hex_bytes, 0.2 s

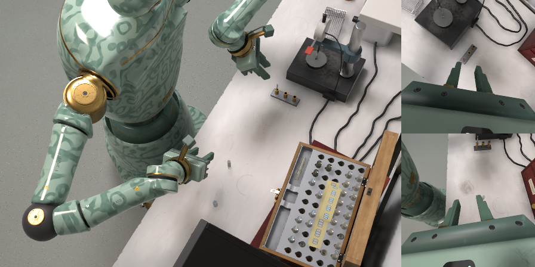R -111 1172 531, 39 69 61, 90 -14 -42, 37. L 73 1152 781, 50 86 -3, -8 1 -100, 31. Camera 1301, -9 89 45, 100 10 0

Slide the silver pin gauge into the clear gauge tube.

70D87691173E89A975B8D7BB7DB8EB82287779EBED
